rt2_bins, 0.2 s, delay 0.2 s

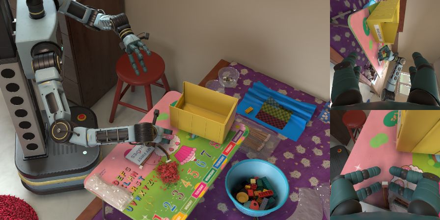R 465 -459 741, 32 56 -76, 87 -49 0, 14, tips 19 -15 109, 19 15 109, -19 15 109, -19 -15 109. L 451 -188 878, 32 -89 -31, 10 -29 95, 112, tips 19 66 131, 19 -66 131, -19 -66 131, -19 66 131. Camera 275 -1676 2259, 12 66 -75, 98 -18 0

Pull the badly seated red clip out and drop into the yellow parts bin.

0 128 128 128 128 128 128 254 128 131 128 128 126 128 128 126 128 128 130 128 128 128 128 128 128 128 0 128 128 128 128 128 128 128 128 128 128 128 128
